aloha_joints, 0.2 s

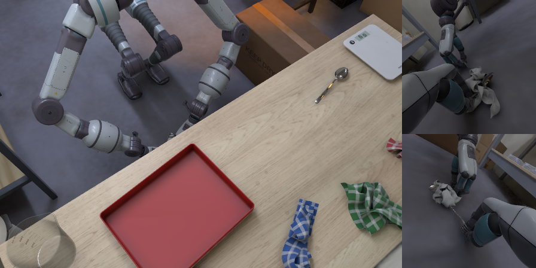R joints 81 54 -92 92 47 -10 -1, 576 -220 22, 0 1 -100, 54 84 0, 0, tips 21 49 153, 29 66 154, 6 70 154. L joints 74 32 -82 92 39 -30 -8, 546 -42 23, 0 0 -100, -30 95 0, 0, tips 21 -50 151, 26 -67 153, 5 -66 152. Torso joints 18. Base. Camera 1401 -523 1790, -41 29 -87, 58 82 0
[1.293, 0.557, -1.431, 1.598, 0.673, -0.531, -0.144, 0.00, 0.021, -0.050, 0.151, 0.026, -0.067, 0.153, 0.005, -0.066, 0.152, 1.418, 0.936, -1.609, 1.604, 0.819, -0.180, -0.023, 0.00, 0.021, 0.049, 0.153, 0.029, 0.066, 0.154, 0.006, 0.070, 0.154, 0.018, 0.000, 0.000, 0.000]

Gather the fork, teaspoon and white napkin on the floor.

[1.294, 0.556, -1.431, 1.598, 0.673, -0.533, -0.144, 0.00, 0.025, -0.077, 0.139, 0.029, -0.047, 0.144, 0.006, -0.059, 0.149, 1.417, 0.936, -1.608, 1.605, 0.819, -0.179, -0.022, 0.00, 0.026, 0.079, 0.139, 0.029, 0.048, 0.145, 0.007, 0.060, 0.149, 0.018, 0.000, 0.000, 0.000]
